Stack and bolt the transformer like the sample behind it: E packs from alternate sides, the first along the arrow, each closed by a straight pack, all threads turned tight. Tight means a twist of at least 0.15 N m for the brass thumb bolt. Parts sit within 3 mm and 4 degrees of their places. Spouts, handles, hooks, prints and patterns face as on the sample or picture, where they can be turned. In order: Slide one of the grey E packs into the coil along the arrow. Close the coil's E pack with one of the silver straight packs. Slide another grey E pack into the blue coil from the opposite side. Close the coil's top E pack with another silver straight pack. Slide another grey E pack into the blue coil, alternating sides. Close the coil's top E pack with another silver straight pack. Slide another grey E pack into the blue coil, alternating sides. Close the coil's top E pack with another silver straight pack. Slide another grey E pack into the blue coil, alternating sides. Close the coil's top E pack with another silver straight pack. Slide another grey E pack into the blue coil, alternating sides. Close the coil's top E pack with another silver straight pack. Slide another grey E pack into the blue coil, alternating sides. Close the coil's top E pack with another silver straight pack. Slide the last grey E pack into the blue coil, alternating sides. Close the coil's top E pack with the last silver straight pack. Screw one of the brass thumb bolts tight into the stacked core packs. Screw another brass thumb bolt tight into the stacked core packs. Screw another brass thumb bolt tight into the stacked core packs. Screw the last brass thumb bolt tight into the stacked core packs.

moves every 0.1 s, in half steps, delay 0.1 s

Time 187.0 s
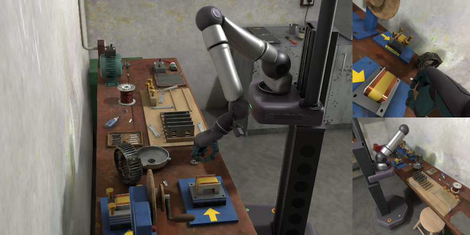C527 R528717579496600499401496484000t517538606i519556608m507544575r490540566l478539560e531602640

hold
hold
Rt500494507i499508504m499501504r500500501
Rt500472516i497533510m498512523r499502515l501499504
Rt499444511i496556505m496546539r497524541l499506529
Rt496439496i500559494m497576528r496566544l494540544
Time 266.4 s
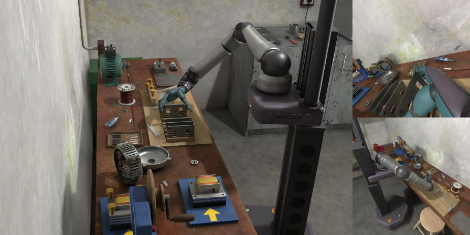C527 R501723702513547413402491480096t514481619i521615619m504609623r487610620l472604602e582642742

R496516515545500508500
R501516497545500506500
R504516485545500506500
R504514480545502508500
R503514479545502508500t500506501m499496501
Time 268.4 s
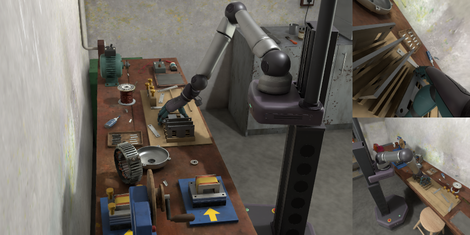C527 R500742703495597522403501475096t515480618i520616618m504609623r488610620l472604602e568617730

R502500499t499495497i501504497m500509494r500510493l500509493
Rt499498498i501502498m500507496r500508495l500508494
Rt500500499i500499500r500504497
R502496499i500498501
R502482499
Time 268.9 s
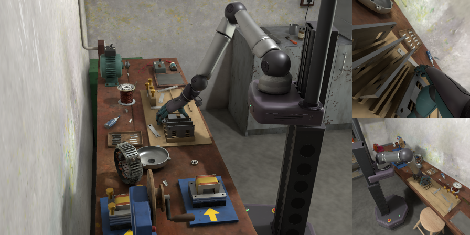C527 R500742703496597522403501475096t515475615i521620615m504619618r488620614l472615594e568617730

R502464499
R502440499e517444479
R501422497
R502414499
R502418499
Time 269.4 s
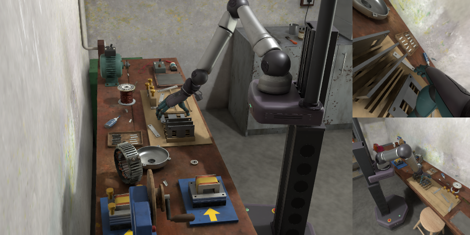C527 R500733703496597522403501475096t515475615i521618616m504619618r488619614l472615594e570608727

R502444499
R503472497
hold
R502498499
hold
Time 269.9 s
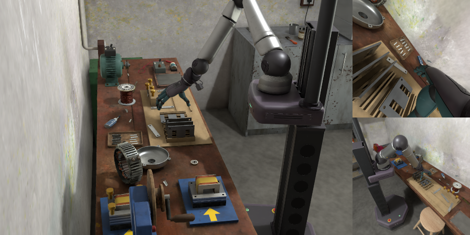C527 R500722702496597522403501475096t515475615i521618616m504619618r488619614l472615594e573597720

hold
Rt500501501i499498502m500493502r500498501
Rt502505504i497494505m500467501r499482504l501492506
Rt501509506i495490506m501436480r500439493l503461513
Rt502510506i496489505m502438459r502427466l506431495
Rt498508504i497493503r502448451l506436464
Rm501489477r502482462l505467455
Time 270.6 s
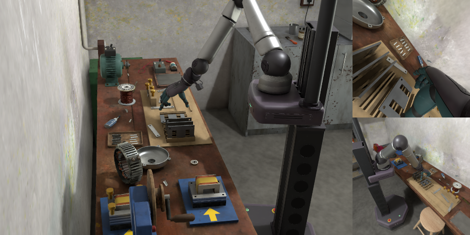C527 R500722702496597522403501475084t517483621i517609622m505555599r488558606l474572606e573597720

Rm501497491l501494470
Rt500501500r501500495
R502498499500498500500t500506502i500494502r500500498
R501500502498486501500t500513502i500488502m500500499
R502500504496468500500t500514501i500489501r500500499
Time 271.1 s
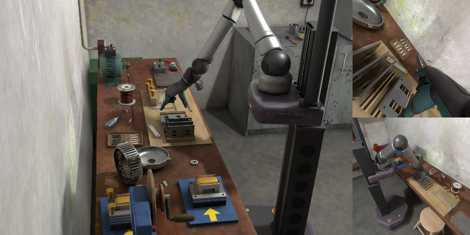C527 R500722702496597522403501475071t515489623i515605624m507543575r490540567l478539560e573597720

R504502505492444497500t500511500i500488496
R503502505489426494500t500506500i500489490
R503504507490416492500i501487483
R503504507490412492500t500500497i501490487e505552535
R503502507491412489500t500505493i500497493e482550524
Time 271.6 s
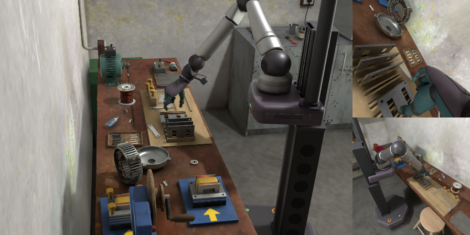C527 R500723703491599513422501437043t515504625i515581615m506544574r490540566l478539560e580604728

R502502504491412489500t501510485i500498498e463550515
R502502504494412487500t501510484i500499499
R501502502496410486500t500506493
R501502502498410486500t499501502i500496499m500500499r500500499l501500499
R500502500500412485500t500500498i500501500m499500500r500499500l501500500
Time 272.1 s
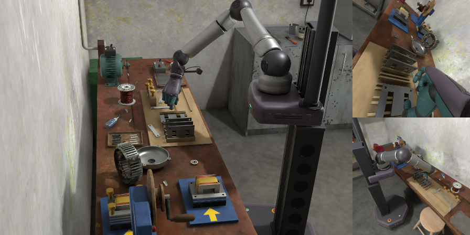C527 R500724704494600503480501402029t516516609i516576607m506544574r490540566l478539560e572615731

R500502500501412484500t500502498i500498500m500500499r500500499
R500502500504412485500t501501495i500502500m500500501r500500501
R500502500507412486500t499500501i500499500m501500500r500501500
R502502499509412487500t500500498i500502500m500500501
R501502497510412489500
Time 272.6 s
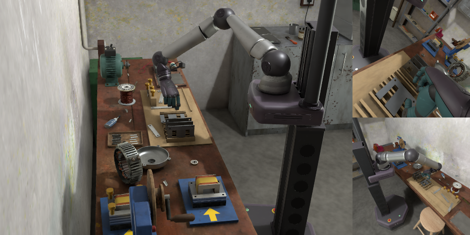C527 R500725705503600503547501412028t516517608i516575607m506544574r490540566l479539560e554623725

R501502497512412488500
R501502497513412490500
R501502497514412492500
R504502498515410495500e467484456
R504504500514414498500
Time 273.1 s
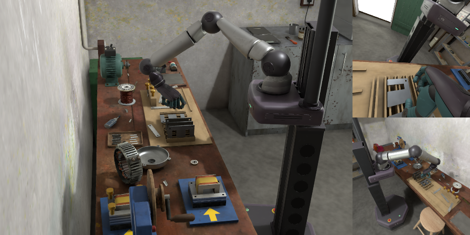C527 R499726705505599515593501462028t516517606i516577607m506544575r490541566l479539560e541624713

R503502501513426499500
R503502501509446500500
R502500499506468499500
hold
hold
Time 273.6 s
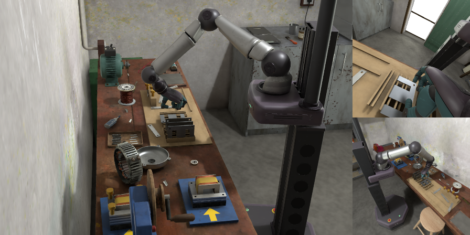C527 R499726706496597524599501513028t516517606i516577607m506544575r490541566l479539560e537619707

hold
R502510499
R502522499
R502538499
R502548499502498499500
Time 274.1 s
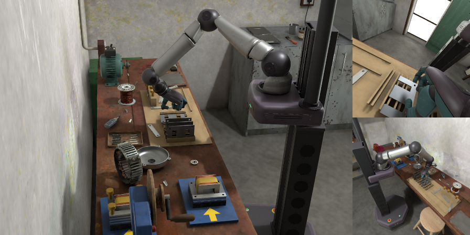C527 R500728706496597524599500514028t516517606i516577607m506544575r490541566l479539560e536620706

R503554501
R503552501
R502540499
R502526499
R502516499
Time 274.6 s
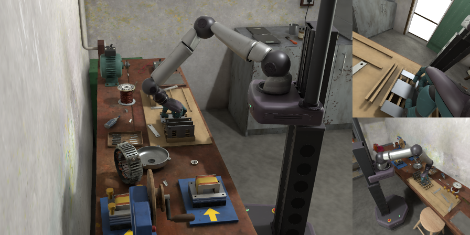C527 R499739706496597525599500515028t516517606i516577607m506544575r490541566l479539560e533628705

R503510501
R501508502
R501506502
hold
R501506502502500499500
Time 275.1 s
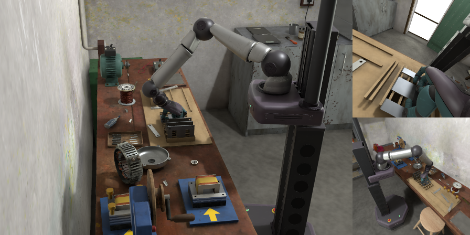C527 R500741706496597525599500515028t516518606i516577607m506544575r490541566l479539560e532629705

hold
hold
hold
Rt501504500i500495500
hold
hold
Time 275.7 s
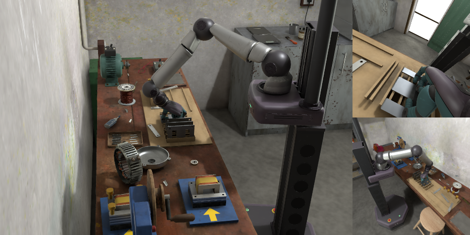C527 R499741706495597526599501515027t516518606i516576607m506544575r490541566l479539560e532629705

Rt500503500i500495500
Ri500500501
Rt500503500i500501500
R503504501t499501500i500497499
Rt500502500i501495499m500500498r500500499l500500499
Ri501494499m500500497r500500498l500500498
Rt500503500r500500497
Rt500504499i501494498m500500498l500500498
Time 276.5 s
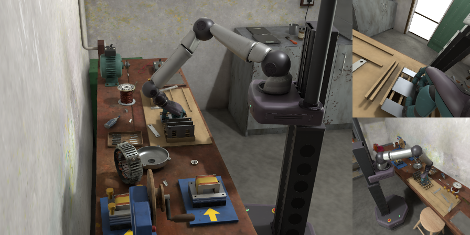C527 R499742706496597526599500515021t517521606i517571608m506544572r490540565l479539558e532629705

R503502501t500505499i501493498m500500498r500500498
R503498501m500500498l500501498
R503492501t499506499i501492498r500501499
R503488501t499507498i501492497m500500499r500501499
R503488501t500509497i501490496m500500499r500501499
Rt501510497m500500498r500500499l500500499
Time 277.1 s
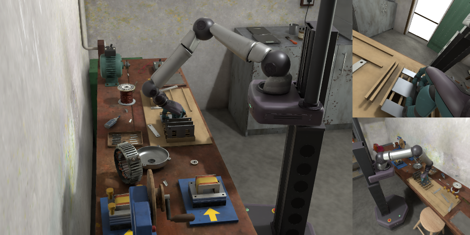C527 R500741706496597526599500515021t517521607i517571608m506544569r490541562l479540556e532629705

Ri502489496r500500499
Rt501511496
Rt501512496i502488495m500500499r500500499
R502496499
R502488499t501513495i502487494r499501499l501500499
R502478499e508492507
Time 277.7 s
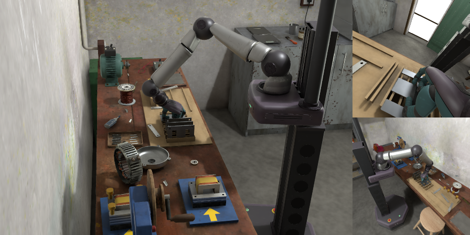C527 R500740706496597526599500515021t517521607i517571608m506544567r490541560l478540555e532628705

R502452499t501515495i503486494m500500499r500501499
R502428499
R502406499t501516494i503484493r500500499l500501499
R503396497
R506394489t501518493i502483492m500501499r500500499
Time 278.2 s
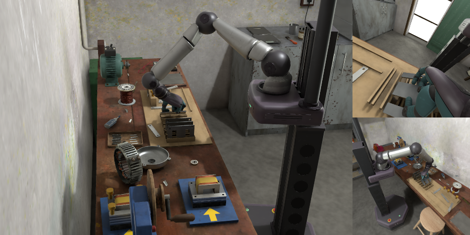C527 R499729706496597526599500515021t517521607i518570608m506544566r490542559l479541554e536621706

R508400474
R513430446t502519492i503482491m500501498r500501499l500500499e514458483
R519464417
R521488398t502520492i504481491r500501499
R523496392t501521491i503480490r500500499l500500499
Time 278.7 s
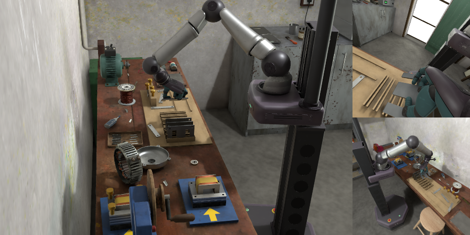C527 R501711698496597526599500515022t518521608i518570609m506545564r490543558l478541552e541608702

R525498392
R525498392
R522498391498500501500
R523498392e474506462
R523498392
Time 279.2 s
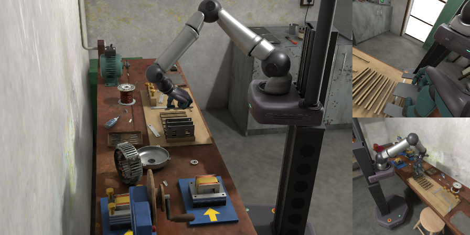C527 R506711674496597526599500515022t517521608i517570609m506545564r490543557l478541551e536607693

R523496392
R523496392t502522490m500500499r499501499l500501499
R525496392
R526498393
R524498394
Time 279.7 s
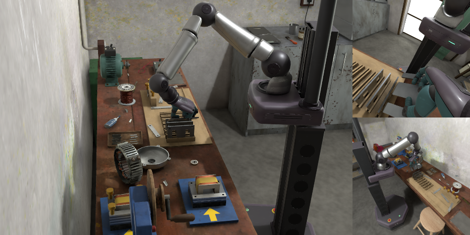C527 R512711649496597526599500515022t517521608i517570609m506545563r490543556l478542551e530608683

R523498392498500501500
R523496392e475522441
R523496392
R524496394
R524498394
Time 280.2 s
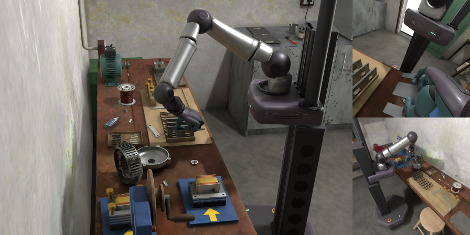C527 R517711625496597525599500515022t517521608i517570609m506545563r489543556l478542551e524612669

R524498394
R524498394
R524496394498500501500
R524496394
R524496394
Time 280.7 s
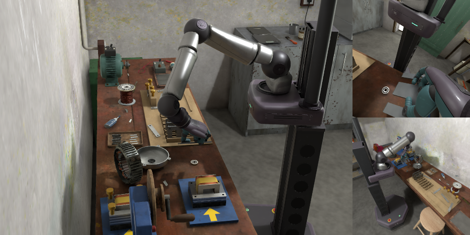C527 R522711601496597525599500515022t517521608i517570609m506545563r489543556l478542551e522617651

R524496394
R524496394
R524496394
R524496394
R524498394
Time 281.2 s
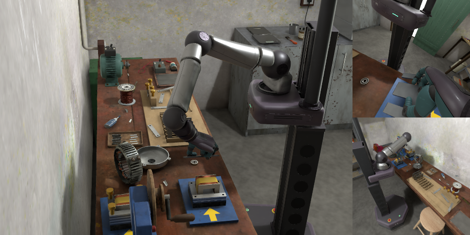C527 R527711577496597525599500515022t517521608i517570609m506545563r489543556l478542551e523623632

R524498394498500501500
R524498394e531550413
R525498396e539552407
R525508401
R522522409
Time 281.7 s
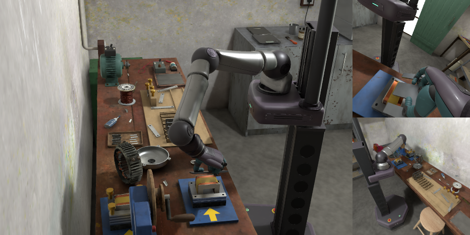C527 R532712553496597524599500515022t517521608i517570609m506545563r489543556l478542550e529633612

R515546438
R508564470
R502560495
R501542502
R501520502
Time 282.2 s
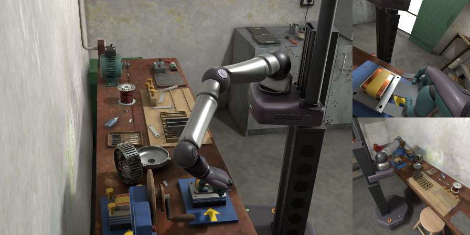C527 R535722540496597525599500515022t517521608i517570609m506545563r489543556l478542550e537646599

hold
hold
hold
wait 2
R504494505
hold
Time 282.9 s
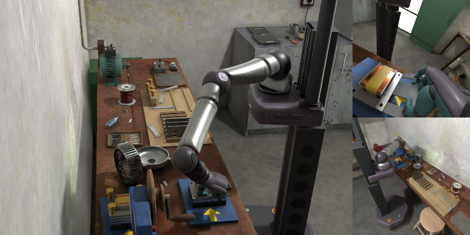C527 R535725540496597524599501515022t517521608i517570609m506545563r489543556l478542550e538647598

hold
hold
hold
R501498513500498500500
R500502524
R499506522
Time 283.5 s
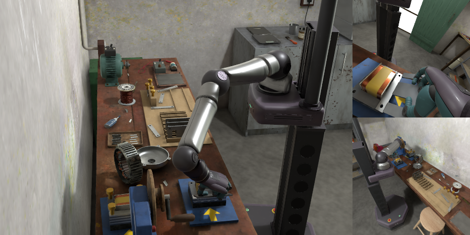C527 R535725541495597524599501516022t517521608i517570609m506545563r489543556l478542550e537647599

R500510513
R503512503
R504514498
R504520494
R503526492
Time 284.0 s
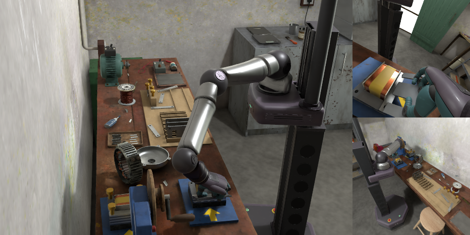C527 R535728543496597524599501516022t518521608i517570609m506545563r489543556l478542550e536647600

R503528497
R502528504
R501516517
R498506529
R498498538
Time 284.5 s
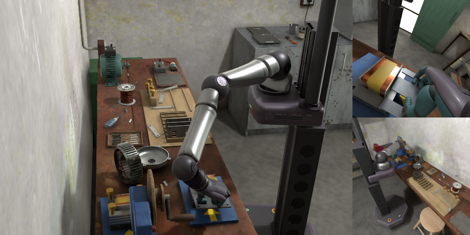C527 R535735543496597524599500516021t518521607i517570609m506545563r489543556l478542550e537652599

R496496539
R497496532
R498496525
R500496515
hold
